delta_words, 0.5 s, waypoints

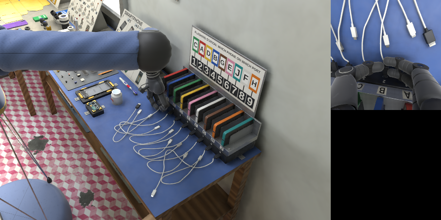R -12 977 1130, 17 98 -7, -54 16 83, 2, tips 0 -16 160, 15 3 160, -15 15 161. Base. Camera 1001, 1 66 75, 100 -1 0

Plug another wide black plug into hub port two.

R left 22 down 3 away 2 tipaway 2 ccw 1 tipleft 4 close 2t500506497i500497498m500495498 B500500500
